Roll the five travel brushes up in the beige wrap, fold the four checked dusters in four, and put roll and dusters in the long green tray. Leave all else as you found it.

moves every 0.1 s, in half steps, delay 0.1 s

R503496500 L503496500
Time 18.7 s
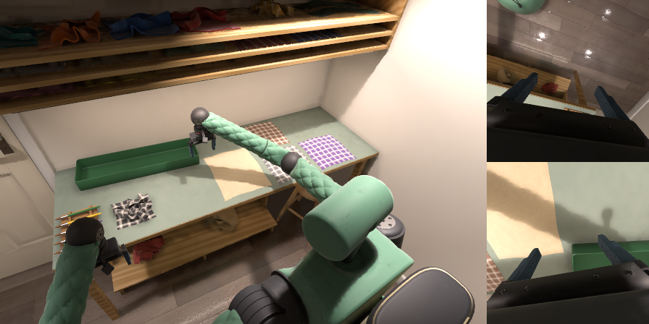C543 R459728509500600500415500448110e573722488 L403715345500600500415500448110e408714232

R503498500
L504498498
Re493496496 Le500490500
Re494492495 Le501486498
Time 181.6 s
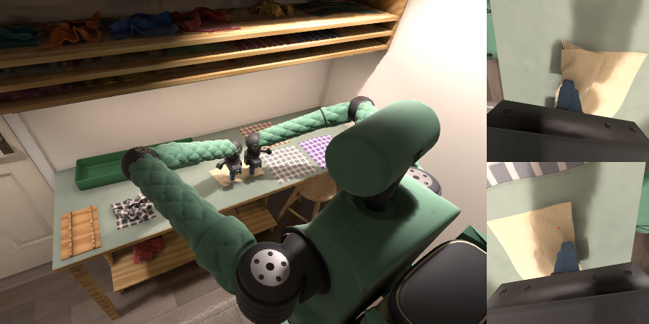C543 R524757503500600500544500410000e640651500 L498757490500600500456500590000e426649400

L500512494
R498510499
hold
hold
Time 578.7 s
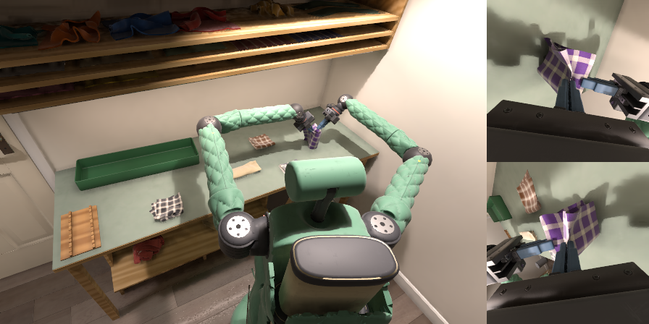C543 R624732576439575476570566527002e714699475 L614732572563574525569432526002e468682499

R468510485504500495500 L466514484501500496500
R468510485502500494500e481502516 L466516484501500496500e475522495
R466510484502500491500e480498517 L466518484e474524493
R466508484504500493500e480500517 L465520486503500497500e475532495
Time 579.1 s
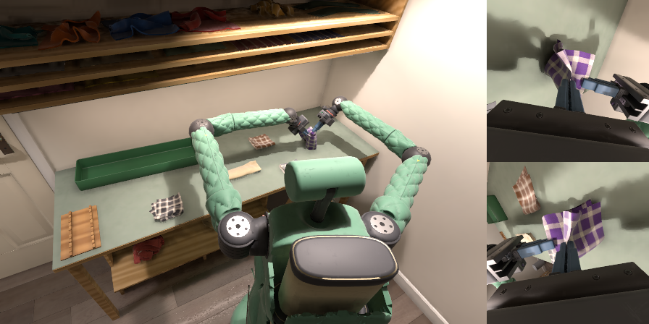C543 R617735573442578477573563528002e713699476 L607736569565571526566430526002e460685496

R463508484504498493500 L465524483503502497500e474532493
R465510486505500491500 L466522484501502496500
R466510487505500491500 L468522485501500496500
R468512485504500493500 L468526485502500494500
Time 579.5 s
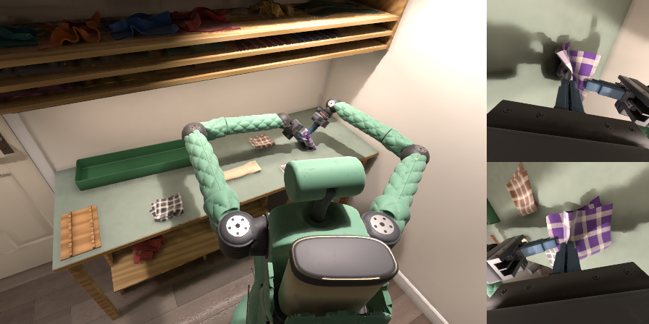C543 R609738570447582480577557530002e711698477 L599742566567569526565428525002e452688494

R468514485502500491500 L468526485502500494500
R470514485502500491500 L468526485
R470512485504500493500 L470524485501500496500e481526492
R472510487504500493500e479498516 L472526487502500494500e481532492
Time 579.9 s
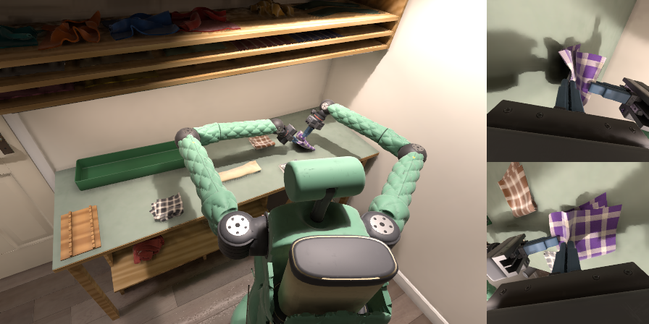C543 R602742568452586481580552531002e709698479 L593748564569567527562426524002e444694491

R474510488504500493500e479498516 L474526488504500495500
R474508488502500494500e479500516 L474526488504500495500
R476512488502500494500 L478524489502500494500
R479508490502500494500 L479522490501500496500
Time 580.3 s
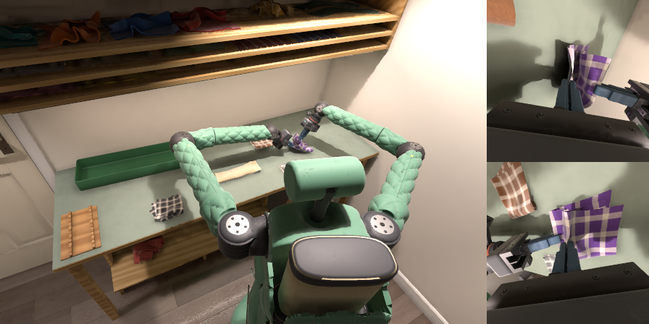C543 R597745565456588483582547532002e707696481 L587754561572564528559423523002e438697488

R481504492502500494500 L482516490501500496500
R482502493502500494500 L482512490
R485502493 L484508491
R487502494501500498500 L487506494
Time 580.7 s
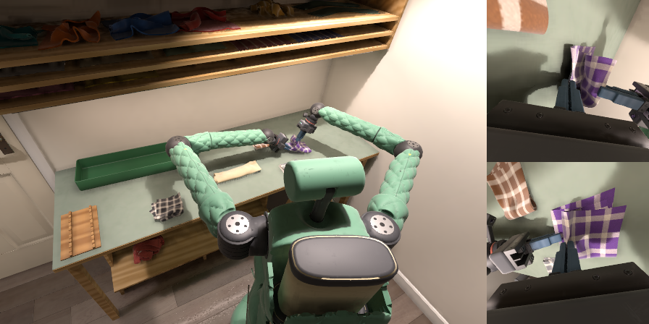C543 R593747564460590484584543533002e705696482 L583758560573562529557421522002e433702485

R491500495501500498500
hold
L500498497
hold
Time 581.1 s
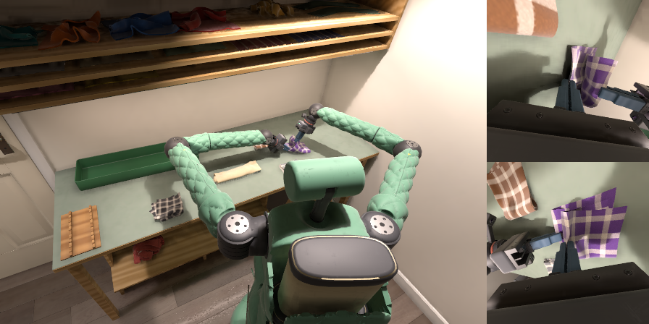C543 R592747564460590485584543533002e704696483 L582759560573562529558421522002e432703484

hold
hold
L500496497
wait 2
L500494497500500500515
L498492496500500500510
L497492495
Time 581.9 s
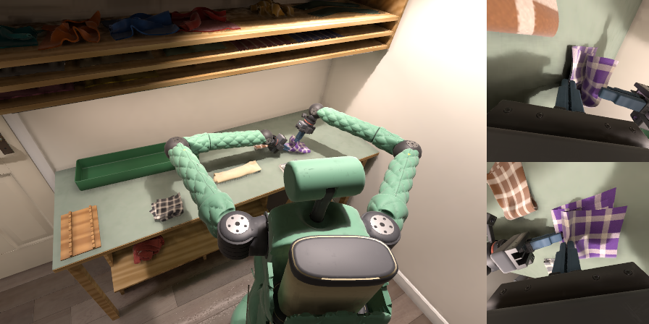C543 R592747564460590485584543533002e704696483 L582759560573562529558421523002e432703484

L494492495500500500509
L490486494
L482480490500500503500
L470474485499500504500e484490491
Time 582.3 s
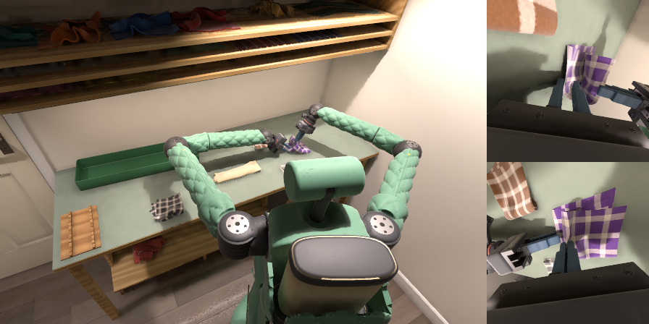C543 R592747564460590485584543533002e704696483 L581758559573562529558422523013e431702483

R500496497501500498500 L462470483498500506505
R497500497505500488500 L453468481498500509500
R495504496508500478500e469478521 L444468476495500512500e476476479
R490506494511498472500 L434466472493500515500
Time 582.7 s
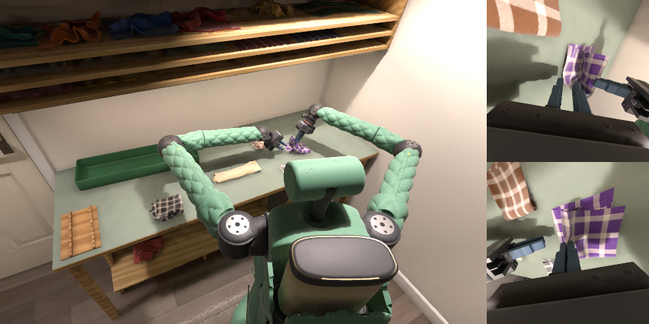C543 R592747563463592486586539533002e703695483 L573752556570566528561425524019e425697479

R487508494512500471500 L427462469493500518505
R482512493513500469500 L425464467493502518500
R484512491513500469500e448472527 L431472470493502518500e474474475
R484512491512500471500e448474527 L441480476494500516500
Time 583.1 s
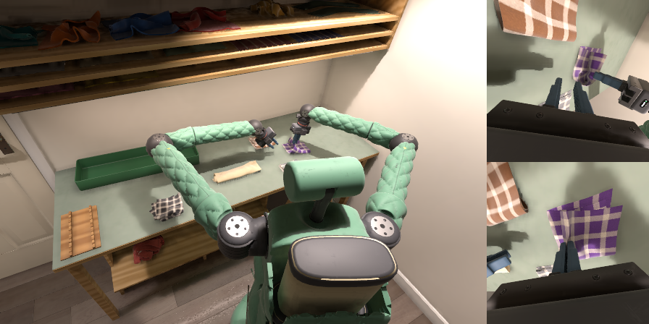C543 R589750562484598494592517536002e697687487 L557745550562575524570434527024e416689471

R487510494511500475500e454484523 L454484479495500512503
R490514494510500477500e454490523 L459490480495500509500
R491514495510500477500e452486522 L462490483495500509500
R491514495510500477500 L466490484497500510500
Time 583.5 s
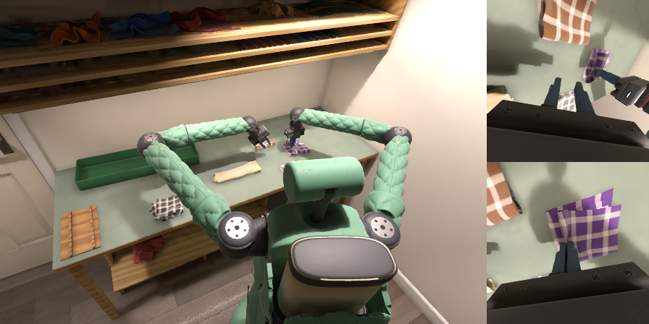C543 R586754561504600502593496536002e689681491 L546742545554581521576442529027e410684465

R492514493508500478500 L470492485497500510500
R494514495508500478500 L472494487497500510500
R494512495508500478500 L475494486498500509503
R494510495510500477500 L476494488496500507500
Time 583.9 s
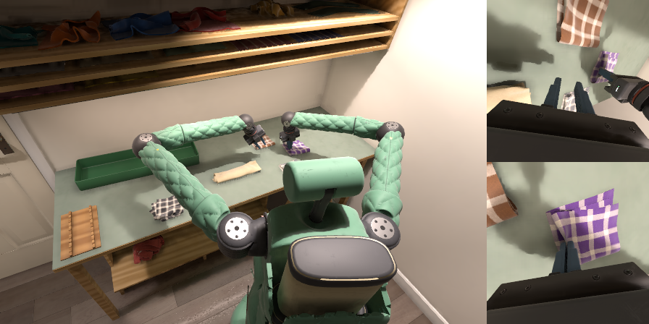C543 R584757561521597508591477535002e680678494 L538741542548585519580448531027e407682462

R495506496510500479500 L482494490495500509500
R500502497506500487500 L491494495
L500496497
R504498498
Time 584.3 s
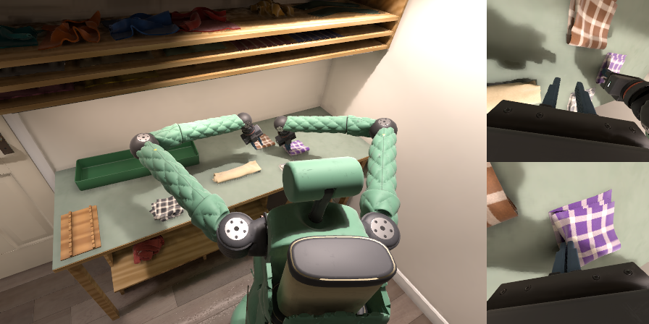C543 R582759560535593513587463534002e673675497 L534740541544588517582453532030e406681461

hold
hold
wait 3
R504498498 L504498498
R505498497 L506498500
